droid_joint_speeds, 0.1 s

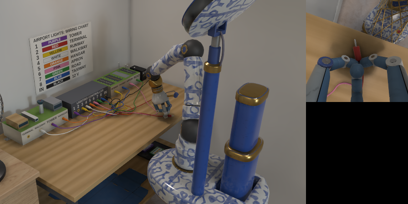R joints 58 26 34 112 -31 62 -86, 347 -239 6, -29 -10 -95, 17 97 -16, 10, tips 0 -5 131, 11 8 131, 18 -10 95. Torso joints 394. Base. Camera -516 1185 960, 49 -74 -46, -82 -57 4

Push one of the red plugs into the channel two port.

[0.00, -0.08, 0.20, 0.19, 0.29, 0.05, 0.89, 1.00, 0.000, 0.000, 0.000, 0.000, 0.000, 0.000, 0.000, 0.000, 0.000, 0.002, 0.000, 0.000, 0.00]
